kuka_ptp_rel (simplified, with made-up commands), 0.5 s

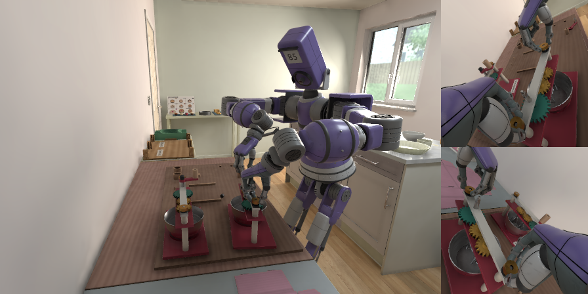R joints 110 14 -96 111 53 -82 89, 446 85 181, -1 1 -100, 98 21 0, 18, tips 15 30 124, 24 64 125, 6 61 125, -10 43 56. L joints 108 61 -94 77 122 -65 -59, 532 297 181, 0 0 -100, -39 92 0, 17, tips 15 -26 125, 25 -57 125, 6 -60 125, -10 -43 56. Torso joints 487. Base. Camera 913 870 542, -40 -88 -28, -91 41 0

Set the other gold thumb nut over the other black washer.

R: PTP_REL {A1 -0.99, A2 -5.04, A3 0.88, A4 -3.71, A5 1.03, A6 -9.54, A7 11.13}
R: GRIP(21.9)
R: SET_thumb({thumb_x -2.4, thumb_y -15.9, thumb_z 4.3})
R: SET_index({index_x 1.9, index_y 12.1, index_z 3.1})
R: SET_middle({middle_x 0.1, middle_y 8.5, middle_z 2.7})
L: PTP_REL {A1 -1.41, A2 -4.76, A3 2.28, A4 -9.34, A5 2.41, A6 -10.10, A7 -13.86}
L: GRIP(21.6)
L: SET_thumb({thumb_x -1.0, thumb_y 21.3, thumb_z 5.2})
L: SET_index({index_x 2.4, index_y -8.5, index_z 3.1})
L: SET_middle({middle_x 0.5, middle_y -11.1, middle_z 4.3})
